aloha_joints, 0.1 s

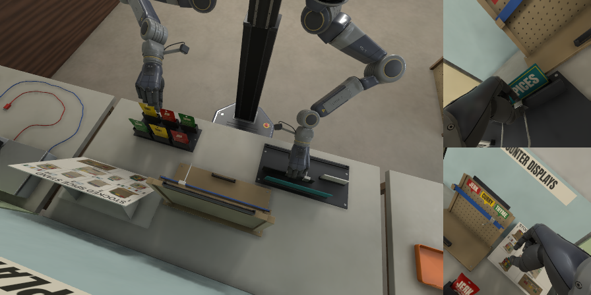R joints 79 89 -92 121 45 -38 50, 512 -236 297, 41 10 -91, 88 21 42, 5, tips 15 32 125, 16 61 125, 6 44 75, -10 40 66, -21 39 60. L joints 70 67 -122 100 4 -44 79, 508 288 47, 20 8 -98, -98 -5 -21, 0, tips 15 -35 124, 16 -58 126, 7 -43 74, -10 -41 65, -21 -39 59. Torso joints 594. Base. Camera 870 99 874, -42 -13 -90, -29 96 0
[1.226, 1.176, -2.125, 1.737, 0.062, -0.773, 1.380, 0.00, 0.015, -0.035, 0.124, 0.016, -0.058, 0.126, 0.007, -0.043, 0.074, -0.010, -0.041, 0.065, -0.021, -0.039, 0.059, 1.380, 1.551, -1.605, 2.106, 0.792, -0.665, 0.870, 0.05, 0.015, 0.032, 0.125, 0.016, 0.061, 0.125, 0.006, 0.044, 0.075, -0.010, 0.040, 0.066, -0.021, 0.039, 0.060, 0.594, 0.000, 0.000, 0.000]

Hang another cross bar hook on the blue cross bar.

[1.226, 1.176, -2.125, 1.738, 0.062, -0.773, 1.380, 0.00, 0.017, -0.053, 0.117, 0.020, -0.036, 0.117, 0.007, -0.043, 0.071, -0.010, -0.041, 0.063, -0.020, -0.039, 0.056, 1.380, 1.551, -1.605, 2.106, 0.792, -0.665, 0.870, 0.05, 0.014, 0.032, 0.125, 0.015, 0.061, 0.126, 0.006, 0.043, 0.075, -0.010, 0.040, 0.066, -0.021, 0.040, 0.060, 0.594, 0.000, 0.000, 0.000]
